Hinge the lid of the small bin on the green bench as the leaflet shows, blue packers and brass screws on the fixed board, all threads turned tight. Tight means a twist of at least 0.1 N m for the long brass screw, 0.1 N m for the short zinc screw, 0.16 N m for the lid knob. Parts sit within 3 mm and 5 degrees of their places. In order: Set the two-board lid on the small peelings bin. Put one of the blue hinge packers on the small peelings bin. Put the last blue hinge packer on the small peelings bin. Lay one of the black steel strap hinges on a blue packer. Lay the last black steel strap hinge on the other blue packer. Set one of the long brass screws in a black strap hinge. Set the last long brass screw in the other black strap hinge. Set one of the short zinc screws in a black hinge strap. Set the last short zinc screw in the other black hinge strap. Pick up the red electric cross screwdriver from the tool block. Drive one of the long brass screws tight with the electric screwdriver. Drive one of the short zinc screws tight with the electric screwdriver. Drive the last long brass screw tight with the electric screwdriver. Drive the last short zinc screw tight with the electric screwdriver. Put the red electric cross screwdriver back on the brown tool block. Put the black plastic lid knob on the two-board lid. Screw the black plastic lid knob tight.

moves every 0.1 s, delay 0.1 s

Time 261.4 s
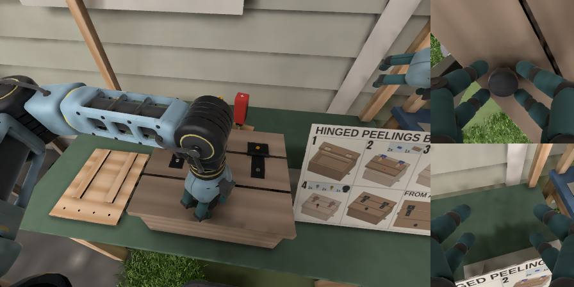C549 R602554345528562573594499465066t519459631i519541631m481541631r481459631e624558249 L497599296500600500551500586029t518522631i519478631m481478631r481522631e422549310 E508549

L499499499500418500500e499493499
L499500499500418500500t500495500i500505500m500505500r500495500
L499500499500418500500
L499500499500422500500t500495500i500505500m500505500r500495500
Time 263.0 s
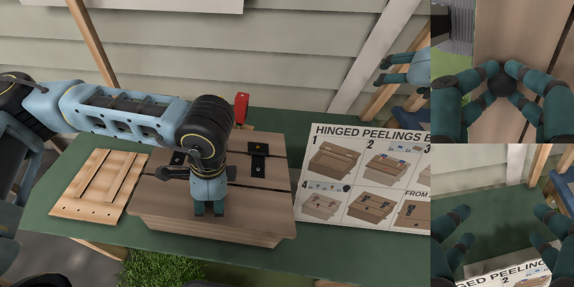C549 R602554345528562573594499465066t519459631i519541631m481541631r481459631e624557249 L497599296500600500508500600004t519510630i519489630m481487630r481513631e422548310 E508549

L499499499500581500500
L499499499500581500500
L499499499500580500500
L499499498500580499500
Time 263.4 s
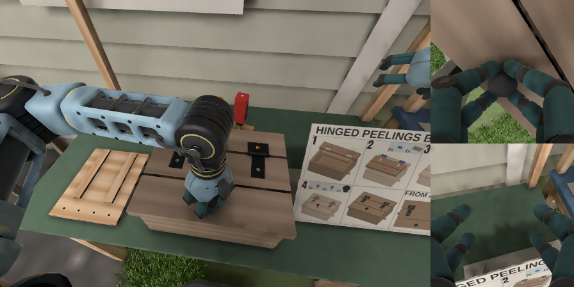C549 R602554345528562573594499465066t519459631i519541631m481541631r481459631e624557249 L497599296500600499580500560003t519509629i519489630m481487630r481513631e422549310 E508549

L499499498500580499500
L498499498500581499500e498502500
L498499498500581499500
L498499498500581499500
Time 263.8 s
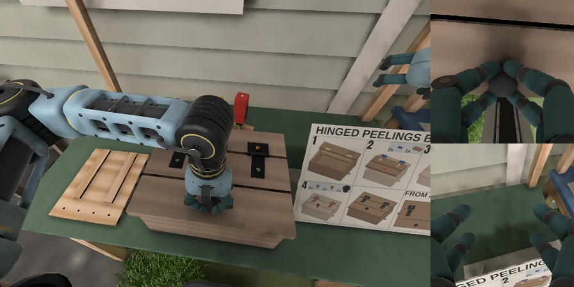C549 R602554345528562573594499465066t519459631i519541631m481541631r481459631e624557249 L497599296500600499598500482003t519509629i519490630m481488630r481513631e422551310 E508549

L498499498500580500500
L498499498500580500500
L498499498500580500500
L498499498500581499500
